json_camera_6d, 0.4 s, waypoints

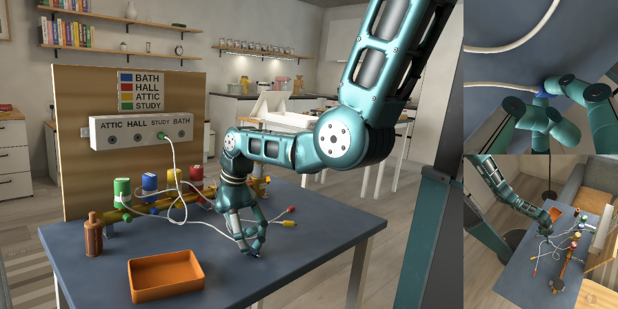R 39 211 708, 27 96 -6, 67 -24 -70, 21, tips 0 30 106, 12 7 151, -12 7 150. Base. Camera 395, 6 -97 -25
{"arm": {"position": [0.039, 0.211, 0.708], "rotation": [0.688, -0.151, 0.710, 0.672, -0.237, -0.701], "gripper": 0.021, "thumb": [0.000, 0.030, 0.106], "index": [0.012, 0.007, 0.151], "middle": [-0.012, 0.007, 0.150]}, "base": [0.000, 0.000, 0.000]}

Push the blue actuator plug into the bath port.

{"arm": {"position": [0.039, 0.193, 0.704], "rotation": [0.569, -0.178, 0.803, 0.757, -0.266, -0.596], "gripper": 0.017, "thumb": [0.000, 0.030, 0.106], "index": [-0.010, -0.006, 0.135], "middle": [0.009, -0.006, 0.135]}, "base": [0.000, 0.000, 0.000]}
